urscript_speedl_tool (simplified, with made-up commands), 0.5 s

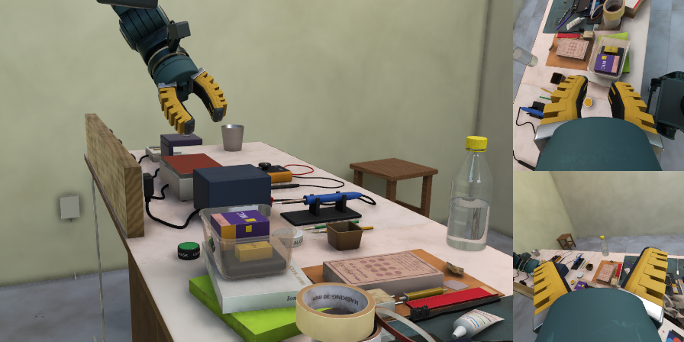R -30 -70 494, 71 7 70, 69 7 -72, 87. L -84 121 845, 51 68 -52, -85 31 -43, 33. Camera 353, 0 24 97, 100 -1 0

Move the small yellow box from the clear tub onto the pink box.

right: speedl(in_tool([0.000, 0.000, 0.000, 0.00, 0.00, 0.00]), a=5)
right: rq_move(1)
left: speedl(in_tool([0.057, 0.013, 0.156, -0.41, -0.49, 0.34]), a=5)
left: rq_move(233)
